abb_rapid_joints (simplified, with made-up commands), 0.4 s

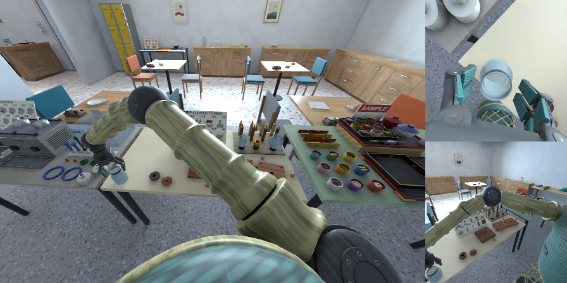R joints 107 -17 33 58 -33 -55 47, 849 241 102, 1 0 -100, 0 -100 0, 85. Torso joints 635. Base. Head -27 41. Camera 126 -38 772, 67 -34 -65, -45 -89 0
MoveAbsJ [107.2,-17.3,33.3,57.6,-33.4,-55.1,46.9], v10, fine, tool0;
g_MoveTo 85.0;
Set_torso [635.1];
Set_base [0.0,0.0,0.0];
Set_head [-26.8,40.9];

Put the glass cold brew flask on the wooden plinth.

MoveAbsJ [107.2,-17.2,33.3,57.6,-33.5,-55.0,46.4], v10, fine, tool0;
g_MoveTo 51.3;
Set_base [0.1,0.0,0.0];
